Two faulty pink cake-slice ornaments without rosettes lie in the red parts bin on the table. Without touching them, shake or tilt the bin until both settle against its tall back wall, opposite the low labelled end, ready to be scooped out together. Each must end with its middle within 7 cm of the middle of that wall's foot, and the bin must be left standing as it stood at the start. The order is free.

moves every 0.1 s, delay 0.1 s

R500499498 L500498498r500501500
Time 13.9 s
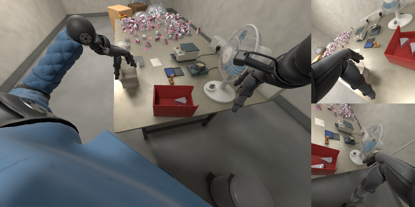C553 R567563306500600500554500584096t517487622i529606624m506607625r482607621e618520239 L464578360500600500446500416096t517513622i529394623m506393625r482393621e390570312

L505499498500501500500t500495502i499506501m500506500r501506500
L514499496500503501500t500489502i499511501m500512500r501512500
L525500494500505501500i499511501m500512500r501512500
R501499499 L534501493500506501500t500489500i499512500m500512500r501512500
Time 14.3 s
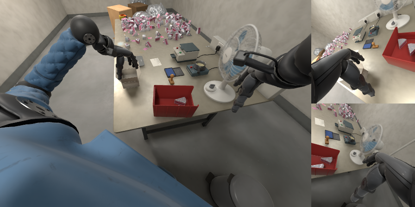C553 R567563306500600500554500584096t517487622i529606624m506607625r482607621e618520239 L469578359499600500443499418086t517505624i528403625m506401625r483402621e391568314

L541502492500508501500t500490500i499512500m500512500r501512500e533508525
L548503490499510501500t500490500i499511500m500512500r501512500e545517526
L552503489499512501500t500489500i499511500m500512500r501512500e551517525
L553503489500512502500t500489500i500505500m500505500r500505500
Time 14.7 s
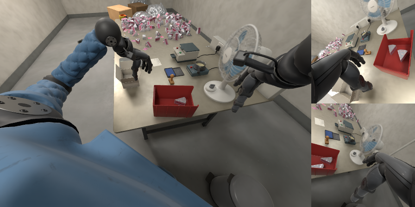C553 R567563306500600500554500584096t517487622i529606624m506607625r482607621e618520239 L488580356497600499433497426060t517493624i527417625m506416625r484417621e405571324

L552504489500513502500t500491500i500505500m500505500r500505500
L552505490499513501500t500498500i500503500m500502500
L551506490499514502500t501487498i499511499m500507499
L551506489499515502500t500501500i500501500m500501500
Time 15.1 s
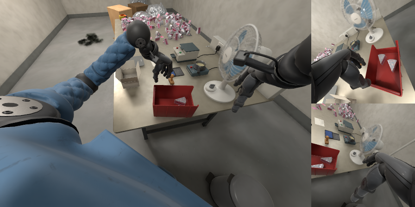C553 R567563306500600500554500584096t517487622i529606624m506607625r482607621e617520239 L511582351493600498420493441045t517484624i526423625m506422625r485423621e427575332

L550507489499516502500t500488498i500506499m500504499
L550508490499517502500t499504500i500496500m500499500
L547509491499518502500
L542510491499518502500
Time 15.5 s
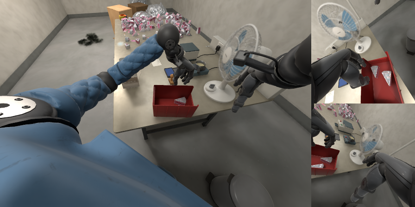C553 R567563306500600500554500584096t517487622i529606624m506607625r482607621e617520239 L533586347488599499408488464035t517478623i526427624m506425624r485423621e448575334

L536511492499518502500
L532512493499518502500
L526512494499518502500
L520512496499518502500
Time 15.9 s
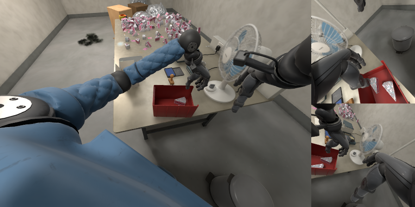C553 R567563306500600500554500584096t517487622i529606624m506607625r482607621e617520239 L549592344483599501402484491041t517482623i526424624m506424624r485423621e463573333

L514511497499516502500
L508510497499514502500
L504508498500512501500
L501505499500508501500
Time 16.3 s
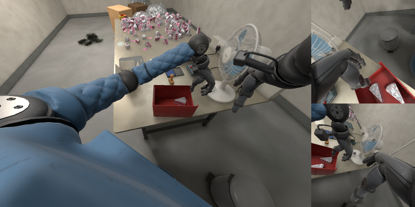C553 R567563306500600500554500584096t517487622i529606624m506607625r482607621e617520239 L555597343480598504403480515041t517482623i526424624m506424624r485423621e471571332

L500503499499505501500
L499500499500502500500
L499499499
hold
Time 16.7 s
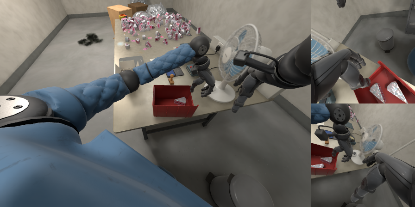C553 R567563306500600500554500584096t517487622i529606624m506607625r482607621e617520239 L555599343480598505405479521041t517482623i526424624m506424624r485423621e472571332

hold
hold
L499498499
L499497498
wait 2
L499500500r500501500
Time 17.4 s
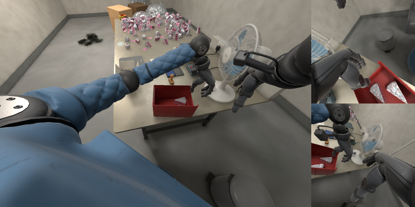C553 R567563306500600500554500584096t517487622i529606624m506607625r482607621e617520239 L555598343480598505404479521041t517482623i526424624m506424624r485423621e472571332

L499507500t500495500i500504500m500504500r500505500
L499515500
L499522500i500504500m500504500r500505500
L499527500t500497500i500504500m500504500r500505500
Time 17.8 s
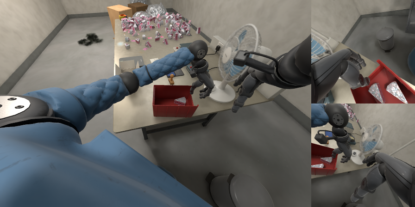C553 R567563306500600500554500584096t517487622i529606624m506607625r482607621e617520239 L555603343480598505404479521034t517478623i526428624m506427624r485428621e472573331

L499529500t500497500i500504500m500504500r500505500
L499528500i500504500m500504500r500505500
L499525499t500497500i500504500m500504500r500505500
L499520498t500497500i500504500m500504500r500505500
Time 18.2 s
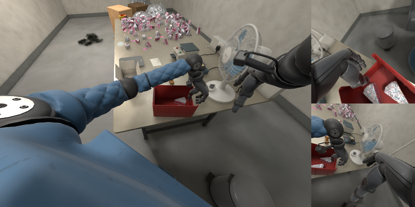C553 R567563306500600500554500584096t517487622i529606624m506607625r482607621e617520239 L555617344480598505405479521027t517476623i525432624m506432624r486433621e470578328

L500514499t500497500i500504500m500504500r500505500
L500509499t500496500i500504500m500504500r500505500
L499504499i500504500m500504500r500505500
Lt500496500i500504500m500504500r500505500
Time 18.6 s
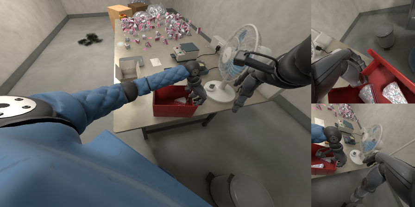C553 R567563306500600500554500584096t517487622i529606624m506607625r482607621e617520239 L555623343480598505405479521018t517472623i525437624m506437624r486440621e470581327

Lt500496500i500504500m500504500r500506500
Lt500496500i500504500m500504500r500506500
Lt500496500i500505500m500504500r500505500
Lt500496500i500499500m500504500
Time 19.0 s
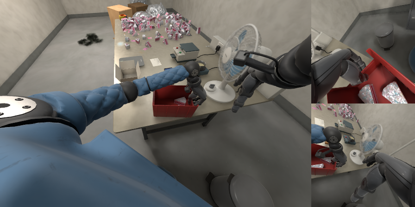C553 R567563306500600500554500584096t517487622i529606624m506607625r482607621e617520239 L555623343480598505404479521009t517467623i525441625m506442624r487446621e470581327

Lt500496500m500504500
Lt500496500i500498500m500505500
Lt500496500
Lt500496500m500499500
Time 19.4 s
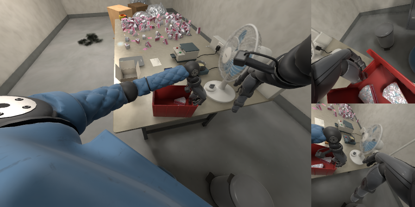C553 R567563306500600500554500584096t517487622i529606624m506607625r482607621e617520239 L555623343480598505404479521003t517463623i525440625m506446625r487448621e470581327

Lt500497499i500503499m500501499r500501500
Lt501489496i499507498m500504498
L500498499t502481492i499512496m500508497
L501493499500500497500t503479491i499512495m500508496
L502486499500500494500m500509496r500501500
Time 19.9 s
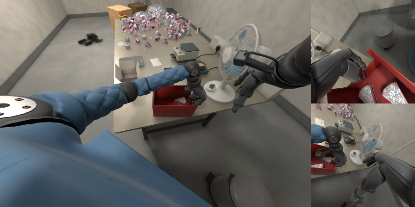C553 R567563306500600500554500584096t517487622i529606624m506607625r482607621e617520239 L555623343480598505404479521000t517460623i524443624m506446625r487449621e470581327

L502480499500500491500
L502475499500500489500i499510496
L501472500499500487500
L501472499499500485500
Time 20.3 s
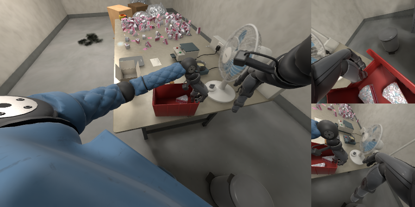C553 R567563306500600500554500584096t517487622i529606624m506607625r482607621e617520239 L556616343493600505403492521000t517460623i524444624m506447625r487450621e465582327

L498475499500500487500
L497478499500500489500
L497482500500500491500
L498487499499500493500
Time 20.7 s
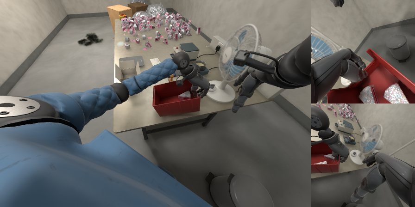C553 R567563306500600500554500584096t517487622i529606624m506607625r482607621e617520239 L557605343513599504403512521000t517460623i524444624m506447625r487450621e459584327

hold
L499497499
hold
hold
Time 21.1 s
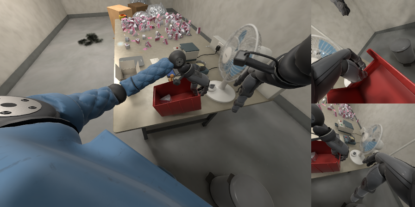C553 R567563306500600500554500584096t517487622i529606624m506607625r482607621e617520239 L557602343519598503404518521000t517460623i524444624m506447625r487450621e457585327

L501503499500500503500
L503509499500500506500
L503514499501500509500
L502516499501500511500
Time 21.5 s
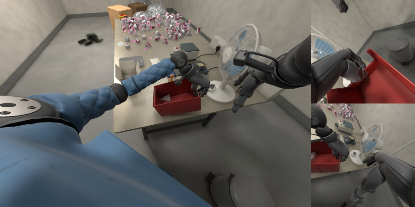C553 R567563306500600500554500584096t517487622i529606624m506607625r482607621e617520239 L557604343515599503403514521000t517460623i524444624m506447625r487450621e459585327

L501519498500500512500r500503498
L499522499500500513500
L498521499501500512500
L497519499501500511500
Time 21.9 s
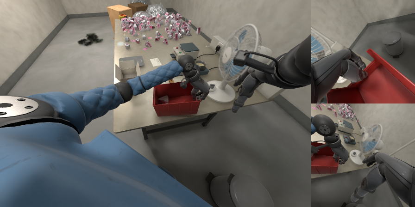C553 R567563306500600500554500584096t517487622i529606624m506607625r482607621e617520239 L557614343497600504402496521000t517460623i524444624m506447625r487451621e465582327

L497515499500500510500
L497512500500500507500
L497508499501500504500
L498504499501500503500
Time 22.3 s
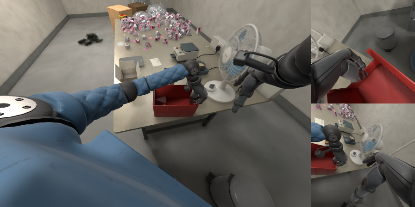C553 R567563306500600500554500584096t517487622i529606624m506607625r482607621e617520239 L556622343482598504404482521000t517460623i524444624m506447625r487451620e469581327

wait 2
Lt501485494i499507497m500506497r500501500
L499498499t500495498i500503499m500502499
L499497499t500501500i500499500m500499500r500499500
L499496499t500501500i500499500m500499500
